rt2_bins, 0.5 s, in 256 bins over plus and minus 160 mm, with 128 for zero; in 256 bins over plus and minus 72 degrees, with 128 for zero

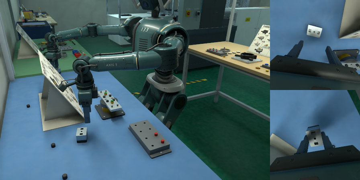R 573 -360 84, 2 2 -100, -51 -86 -2, 40. L 519 345 108, 0 1 -100, -28 -96 -1, 74. Base. Camera 660 1094 556, -38 -82 -42, -91 42 1

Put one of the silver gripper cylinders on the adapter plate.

0 89 216 157 128 129 142 185 128 128 128 128 128 128 83 128 128 128
